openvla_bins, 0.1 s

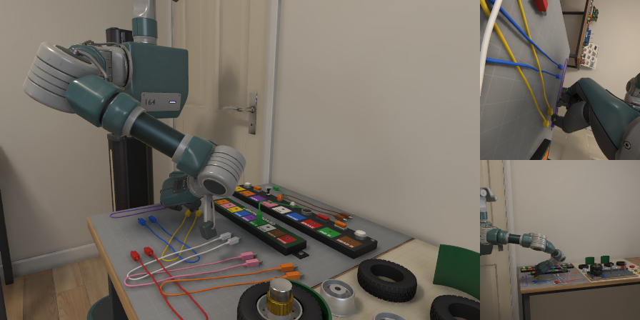R -130 113 714, 3 43 90, -100 -4 6, 7, tips 15 31 124, 16 63 125, 6 43 74, -10 40 66, -22 39 60. Base. Camera 293, 3 -98 -21

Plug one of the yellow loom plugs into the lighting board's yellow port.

128 130 129 128 128 128 19 128 128 128 128 128 128 128 128 128 128 128 128 128 128 128 128 128 128
